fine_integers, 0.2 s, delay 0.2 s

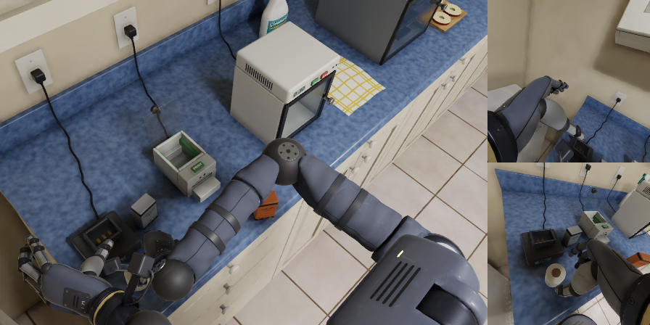R 497 112 98, 22 23 -95, 72 -69 0, 48, tips 15 4 125, 15 90 126, 6 43 75, -10 40 66, -22 39 59. L 507 224 334, 77 -41 -50, -58 -78 -25, 96, tips 15 12 123, 21 -106 124, 4 -106 125, -13 -107 122, -28 -104 102. Camera 137 285 1023, 36 -46 -81, -70 -71 9
49706,11175,9775,-27363,-11718,-4468,4793,1512,365,12470,1533,8974,12568,605,4343,7451,-956,4048,6647,-2155,3898,5933,50679,22386,33379,24370,-10095,15231,9600,1501,1195,12310,2111,-10563,12425,399,-10616,12531,-1257,-10692,12153,-2816,-10435,10223

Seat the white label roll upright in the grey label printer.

50504,12764,9920,-27330,-11720,-4533,4801,1508,361,12470,1537,8999,12566,602,4396,7399,-957,4050,6658,-2141,3899,5919,50697,22335,33415,24362,-10100,15235,9600,1501,1195,12310,2111,-10563,12425,399,-10616,12531,-1257,-10692,12153,-2816,-10435,10223
